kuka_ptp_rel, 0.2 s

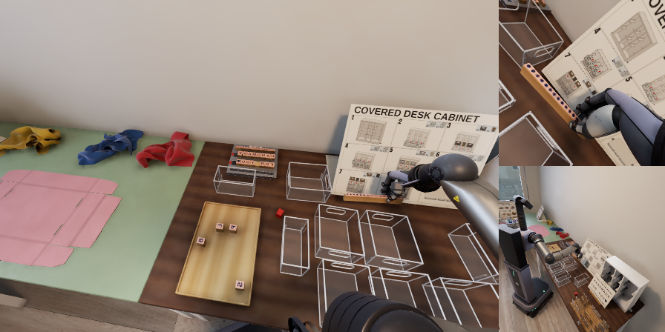R joints 109 122 76 109 75 70 -166, 294 -517 100, -17 8 -98, 89 -42 -19, 5, tips 13 29 104, 19 47 105, 6 47 106, -8 34 50. Torso joints 702. Base. Head -20 49. Camera 122 -29 612, 62 -22 -75, -34 -94 0

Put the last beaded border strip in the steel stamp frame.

PTP_REL {A1 0.21, A2 -3.60, A3 -1.42, A4 3.49, A5 -2.45, A6 -0.41, A7 8.15}
GRIP(0.0)
